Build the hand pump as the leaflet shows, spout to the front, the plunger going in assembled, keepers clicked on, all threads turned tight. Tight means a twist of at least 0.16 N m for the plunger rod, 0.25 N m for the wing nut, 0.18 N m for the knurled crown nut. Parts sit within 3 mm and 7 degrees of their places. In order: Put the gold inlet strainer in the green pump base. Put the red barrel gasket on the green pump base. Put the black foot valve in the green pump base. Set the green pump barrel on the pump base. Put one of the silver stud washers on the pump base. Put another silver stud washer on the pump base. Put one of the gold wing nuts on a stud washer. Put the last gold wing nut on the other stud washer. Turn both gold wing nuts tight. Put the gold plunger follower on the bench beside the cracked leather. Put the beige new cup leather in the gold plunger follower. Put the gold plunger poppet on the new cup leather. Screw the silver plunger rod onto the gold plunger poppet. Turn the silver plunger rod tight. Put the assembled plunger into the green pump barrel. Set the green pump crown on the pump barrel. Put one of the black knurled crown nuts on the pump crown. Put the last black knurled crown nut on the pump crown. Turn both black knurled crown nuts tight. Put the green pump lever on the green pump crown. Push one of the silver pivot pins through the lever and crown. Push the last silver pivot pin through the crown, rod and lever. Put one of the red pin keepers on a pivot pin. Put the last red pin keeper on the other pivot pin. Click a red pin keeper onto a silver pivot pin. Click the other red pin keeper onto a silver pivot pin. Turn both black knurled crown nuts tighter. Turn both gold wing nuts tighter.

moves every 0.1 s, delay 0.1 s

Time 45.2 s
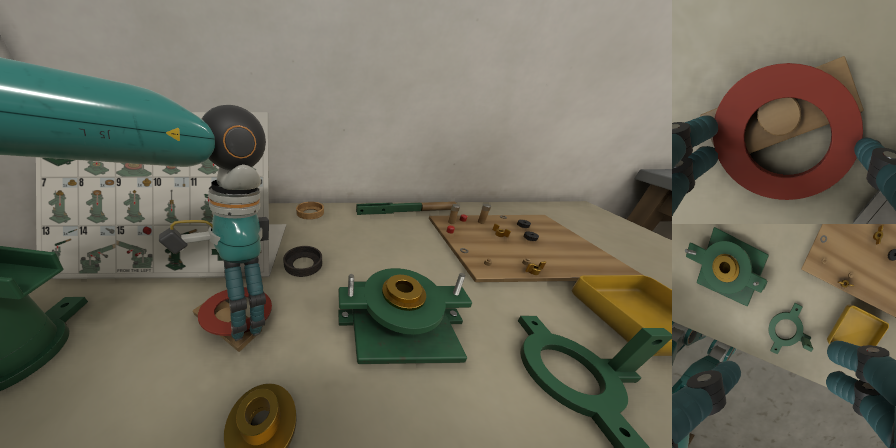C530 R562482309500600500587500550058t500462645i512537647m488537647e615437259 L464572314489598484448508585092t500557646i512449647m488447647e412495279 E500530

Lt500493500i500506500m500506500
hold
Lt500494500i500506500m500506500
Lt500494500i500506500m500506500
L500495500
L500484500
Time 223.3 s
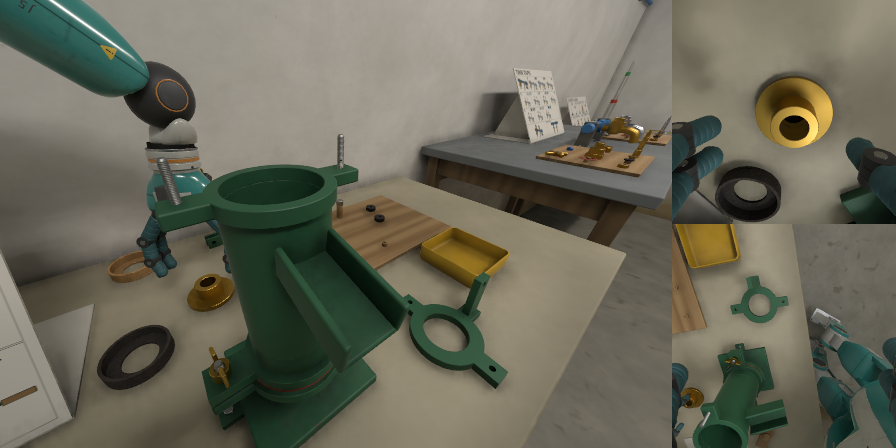C530 R549483291500600500549500413126t500425646i512574647m488574647e614445263 L444561326498599487599504514088t500553645i512448647m488448647e413456283 E500530

L484498505502465504500m500499500
L484498506502465504500
L485499506502466504500e494499497
L485499505502466504500e493500497
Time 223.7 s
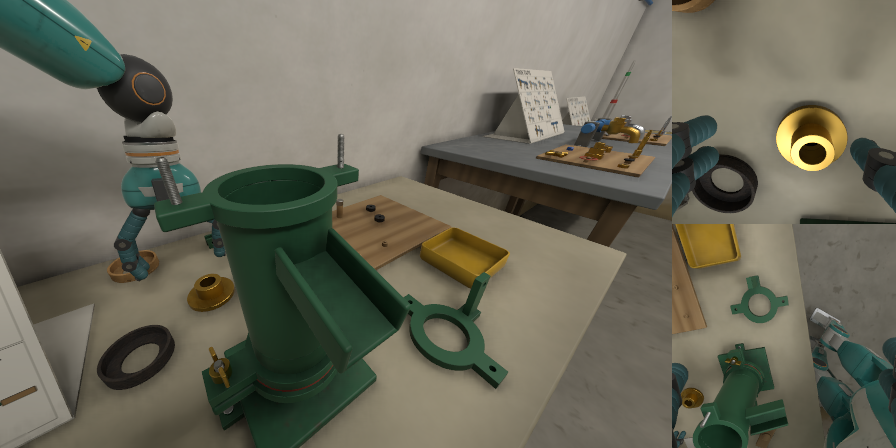C530 R549482291500600500549500413126t500425646i512574647m488574647e614445263 L437560328499599489578508563090t500554646i512447647m488447647e410455282 E500530

L484499505502465504500e491502496
L484499505502465504500e492501497
L484499505502465504500e494500498
L484500506502465503500e491502497
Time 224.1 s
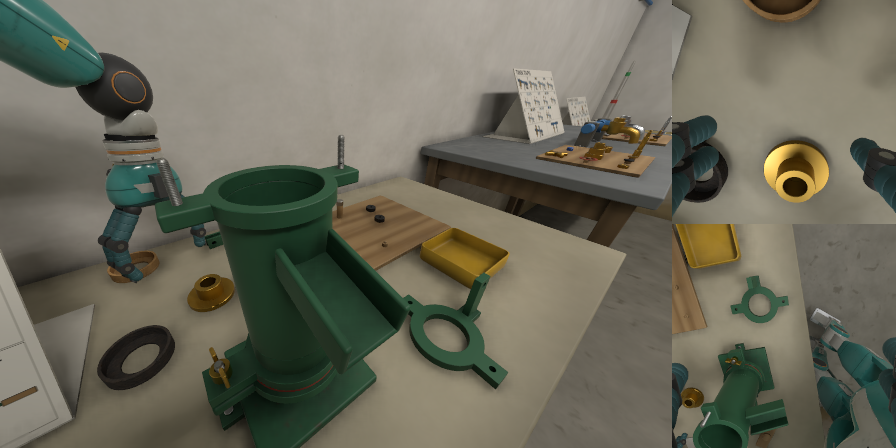C530 R549483291500600500549500413126t500425646i512574647m488574647e614445263 L430559330499600491534509594090t500554646i512447647m488447647e407455281 E500530

L484499506502465503500e492501496
L485499505502465503500e494500497
L485498506503466502500e492502496
L484500505502466502500e493503496
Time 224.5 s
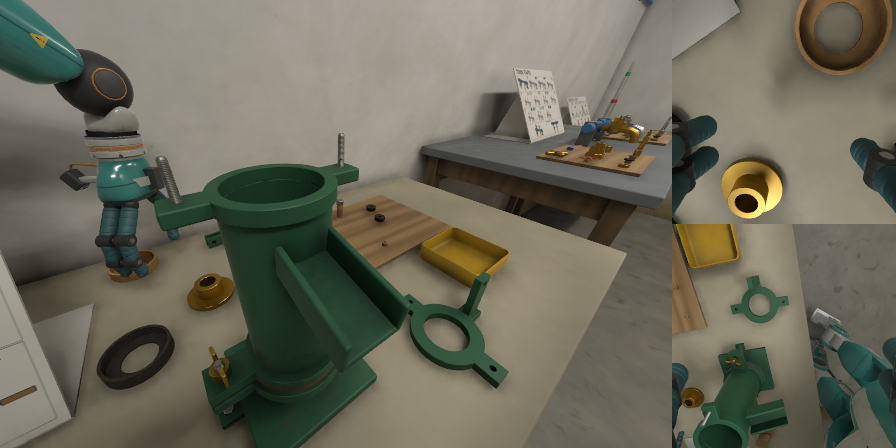C530 R549482291500600500549500413126t500425646i512574647m488574647e614445263 L424559333499600494488506599090t500554646i512447647m488447647e404456280 E500530

L484499505502465502500
L485499505501465502500e495502498
L485499506502465502500e493504497
L484500505502465502500
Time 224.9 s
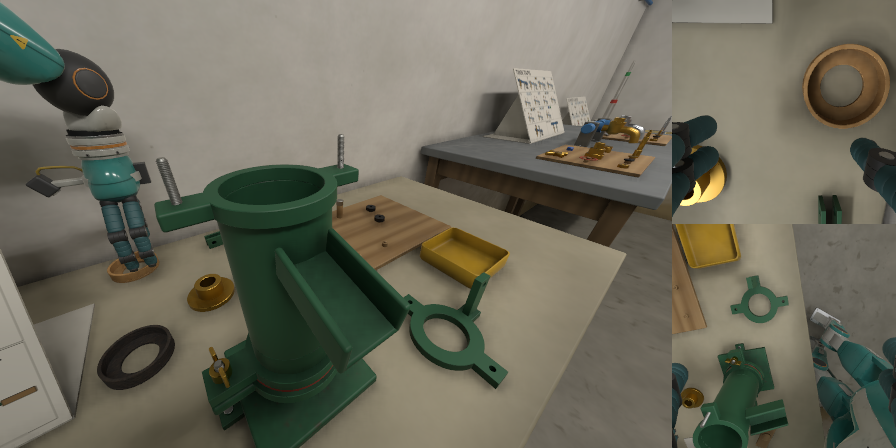C530 R549483291500600500549500413126t500425646i512574647m488574647e614445263 L416559335499600496434502575090t500554646i512447647m488447647e401457278 E500530

L484498506502465501500
L485500505501465501500
L484500505502465501500e494505497
L484501505502465501500e494506497
